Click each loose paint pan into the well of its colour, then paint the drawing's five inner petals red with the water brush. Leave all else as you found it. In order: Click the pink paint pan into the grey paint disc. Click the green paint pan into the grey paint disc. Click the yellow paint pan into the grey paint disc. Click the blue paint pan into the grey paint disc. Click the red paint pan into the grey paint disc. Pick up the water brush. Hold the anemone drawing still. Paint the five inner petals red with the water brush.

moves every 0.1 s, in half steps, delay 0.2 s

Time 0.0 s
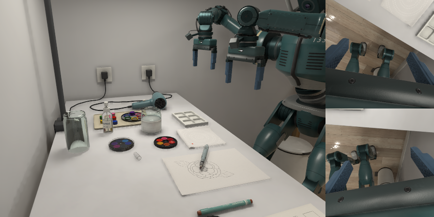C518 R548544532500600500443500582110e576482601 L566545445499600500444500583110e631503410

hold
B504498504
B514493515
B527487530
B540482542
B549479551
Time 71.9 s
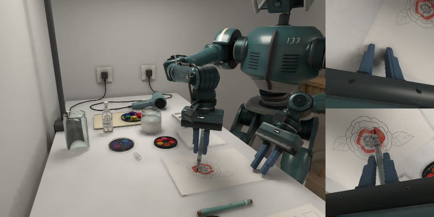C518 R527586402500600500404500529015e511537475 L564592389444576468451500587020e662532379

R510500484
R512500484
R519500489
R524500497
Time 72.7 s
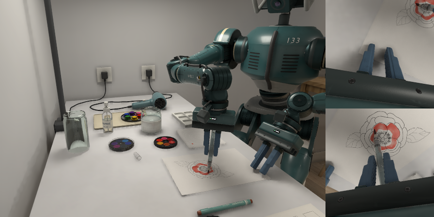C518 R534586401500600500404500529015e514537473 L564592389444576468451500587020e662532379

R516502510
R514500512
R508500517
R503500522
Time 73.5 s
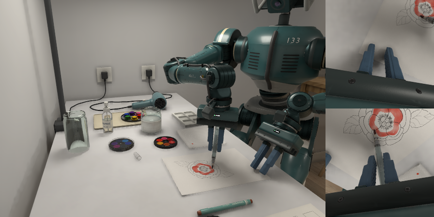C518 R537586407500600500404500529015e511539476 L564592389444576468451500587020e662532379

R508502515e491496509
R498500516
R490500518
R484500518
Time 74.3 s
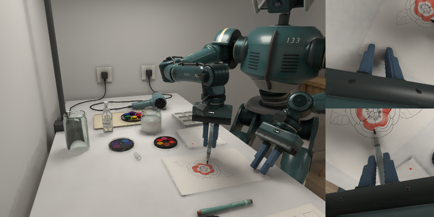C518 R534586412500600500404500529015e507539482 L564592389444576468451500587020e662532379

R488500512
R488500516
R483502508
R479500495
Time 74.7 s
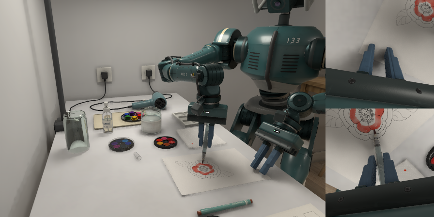C518 R531586414500600500404500529015e506539483 L564592389444576468451500587020e662532379

R480500487
R484500484
R492502483
R501500482
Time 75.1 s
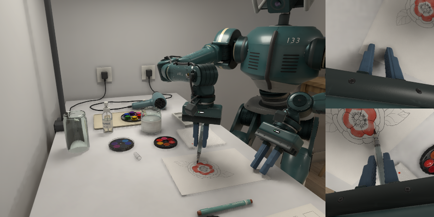C518 R527586412500600500404500529015e505538483 L564592389444576468451500587020e662532379

R500492486
R493484493
R492486497
hold
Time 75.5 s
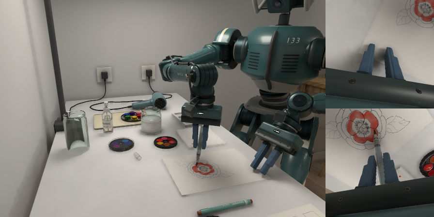C518 R527585410500600500404500529015e507538481 L564592389444576468451500587020e662532379

hold
hold
hold
R494494515
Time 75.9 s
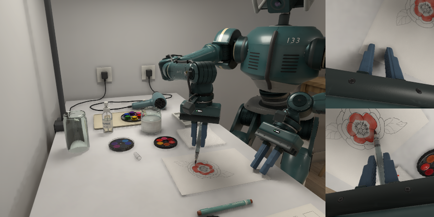C518 R526583409500600500404500529015e507537481 L564592389444576468451500587020e662532379

R486488532
R473484554
R466486572
R460494585e458498585
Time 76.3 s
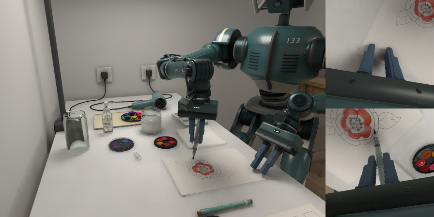C518 R524582414500600500404500529015e504537484 L564592389444576468451500587020e662532379

R458500589e462496588
R458504589e469498591
R461506582e476498588
R472510561
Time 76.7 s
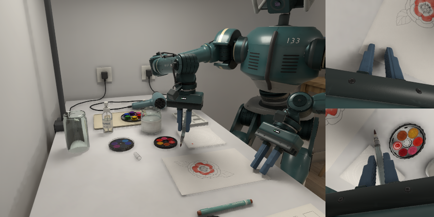C518 R514581435500600499404500529015e494536506 L564592389444576468451500587020e662532379

R481514535
R492514513
R496512503
R502506500
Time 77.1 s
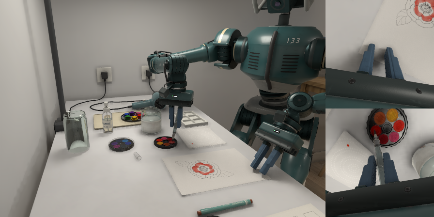C518 R510583444500600500404500529015e493537516 L564592389444576468451500587020e662532379

R505502503
R503500506
R497500507
R494500501
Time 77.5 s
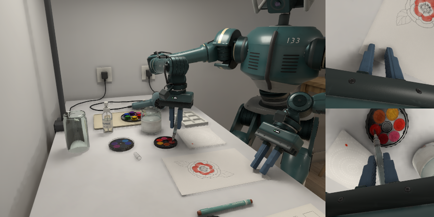C518 R511584444500600500404500529015e493537517 L564592389444576468451500587020e662532379

R493500497
R497500494
R501498494
R505494493
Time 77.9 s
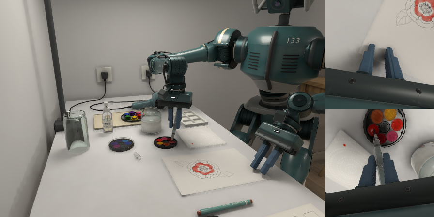C518 R510584444500600500404500529015e493537517 L564592389444576468451500587020e662532379

R507488489
R516486471
R529488449
R539494432
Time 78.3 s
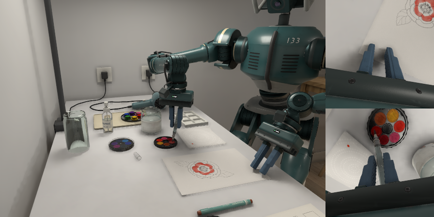C518 R511582442500600500404500529015e493537515 L564592389444576468451500587020e662532379

R546502423
R547504419
R546504423
R542508429
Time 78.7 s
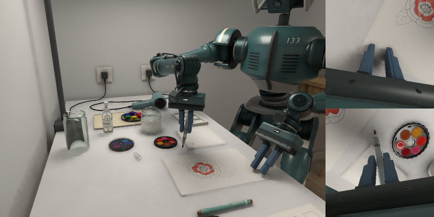C518 R521581425500600500404500529015e498537496 L564592389444576468451500587020e662532379

R536510440e532496443
R526510456
R516508471
R508506487
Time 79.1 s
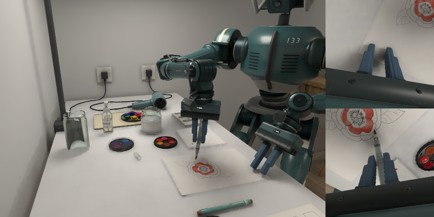C518 R528583412500600500404500529015e505537483 L564592389444576468451500587020e662532379

hold
hold
R495508495
R492516487
R491512479
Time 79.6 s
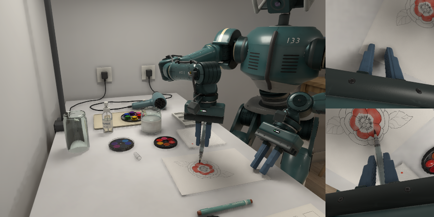C518 R529584411500600500404500529015e507538481 L564592389444576468451500587020e662532379

R492504473
R502498471
R513500476
R519500479
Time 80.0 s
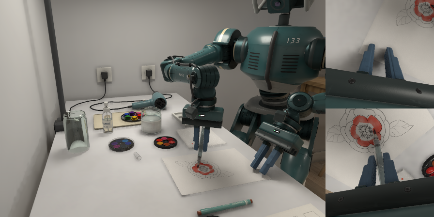C518 R527586406500600500404500529015e510537477 L564592389444576468451500587020e662532379

R522500483
R527500494
R529500508
R523500519
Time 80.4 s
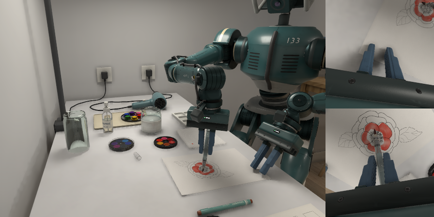C518 R531586402500600500404500529015e512537474 L564592389444576468451500587020e662532379

R514500524
R504502528
R498500527
R489500524
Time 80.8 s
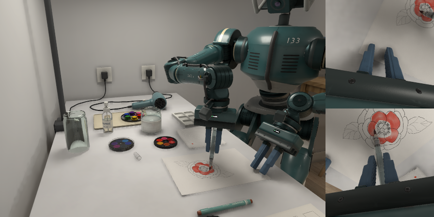C518 R536586405500600500404500529015e511539476 L564592389444576468451500587020e662532379

R480500519
R474502514e484494518
R473502508
R475500495
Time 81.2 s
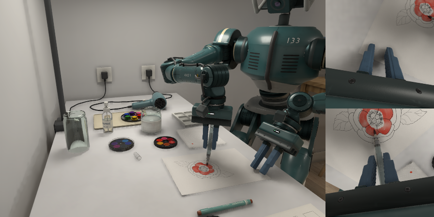C518 R533586411500600500404500529015e507539481 L564592389444576468451500587020e662532379

R481500482
R490500471
R499500466
R509500466
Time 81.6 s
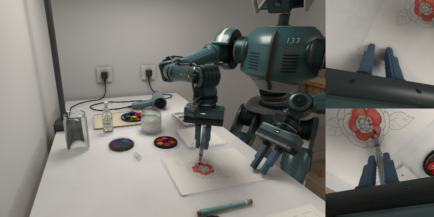C518 R529586410500600500404500529015e507538481 L564592389444576468451500587020e662532379

R518500473
R524500486
R528500498
R524500513
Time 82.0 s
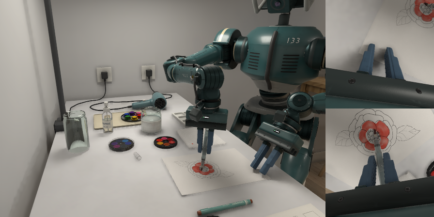C518 R531586403500600500404500529015e512537475 L564592389444576468451500587020e662532379

R516500524
R503500532
R492500531
R481500525
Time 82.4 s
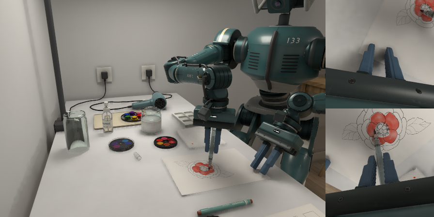C518 R535586406500600500404500529015e510539477 L564592389444576468451500587020e662532379

R474502516
R472502500
R474500488
R485492480
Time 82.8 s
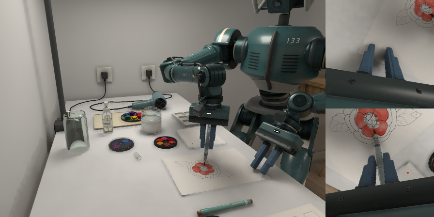C518 R531586411500600500404500529015e507539481 L564592389444576468451500587020e662532379

R495484480
R504486487492500503500 L502498500
R510492497485500506500e486498518 L502490502
R513498504475500508500e476500532 L502470502
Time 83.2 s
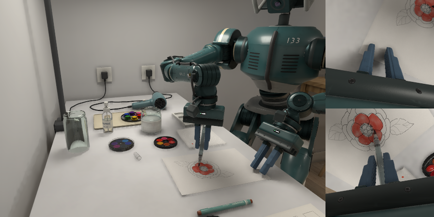C518 R529584407500600499404500529015e508538479 L564592389444577468451500587020e662532379

R519496503467500509500e473506540 L505452503
R521502503465500511500 L509440505
R520508501465500511500 L513434506
R520512499463500509500 L513432508
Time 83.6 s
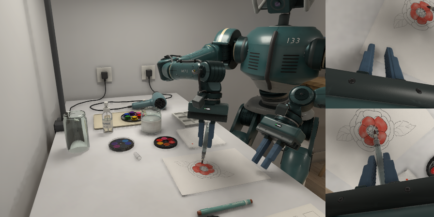C518 R532583407493598479404500529015e503539487 L565585390444577469451500587020e664527379

R518514499463500509500 L513438506
R518514499465500509500 L509450505
R520514497467500511500 L507466503
R516512498473498508500 L504484501e500484502
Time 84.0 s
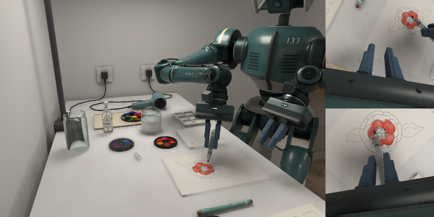C518 R535585407487589457404500530015e501543493 L568573391444577469451500587020e667522379

R512508496479498505500
R506504499488500504500 L498500500
hold
hold
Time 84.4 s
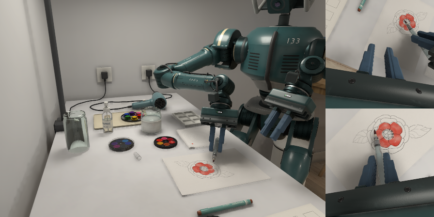C518 R539588407482577439404500529015e501549498 L569568392444577469451500587020e668519379

hold
R498506498
R500514498
R500520500
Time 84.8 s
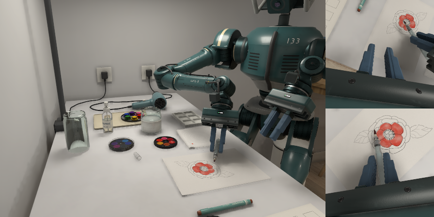C518 R539588407481577438404500529015e501550498 L569568392444577469451500587020e668519379

R500520502
R500516502
R500510500500500500513
hold
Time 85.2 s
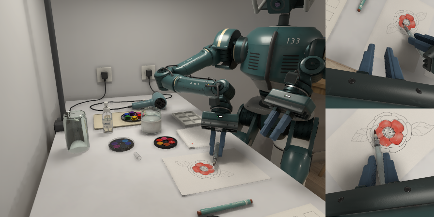C518 R539592407481577439404500529015e502552498 L569568392444577469451500587020e668519379

R500502500
hold
hold
hold
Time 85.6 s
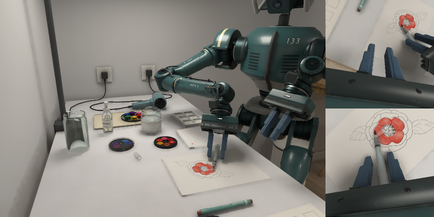C518 R539593407481577439404500529028e502552498 L569568392444577469451500587020e668519379

R500492500
R500482500
R501464504e493478497
R503448508500500500532e490470497
R504432514e489464495
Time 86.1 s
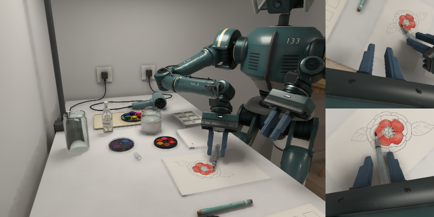C518 R539590407481577439404500529028e502551498 L569568392444577469451500587020e668519379

R505424518
R505422518
R507426517
R504442514
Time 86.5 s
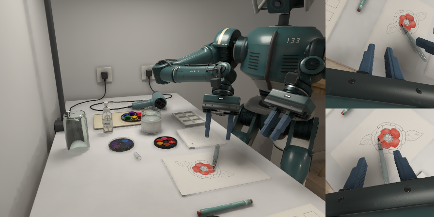C518 R540573410481576438404500529060e499542498 L569568392444577469451500587020e668519379

R503460510
R503482504
R500494500
hold
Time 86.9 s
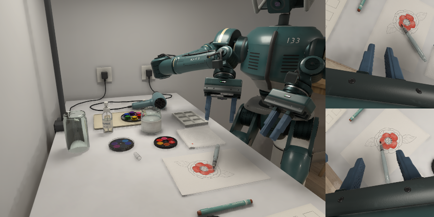C518 R541564413481577438404500529060e498538497 L569568392444577469451500587020e668519379

R500500500
hold
hold
hold
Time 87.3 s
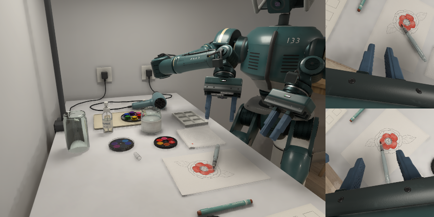C518 R541564413481577439404500529060e498538497 L569568392444577469451500587020e668519379

hold
hold
hold
hold
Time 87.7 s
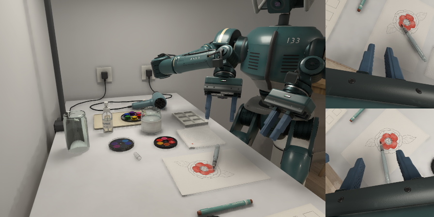C518 R541564413481577439404500529060e498538497 L569568392444577469451500587020e668519379

done
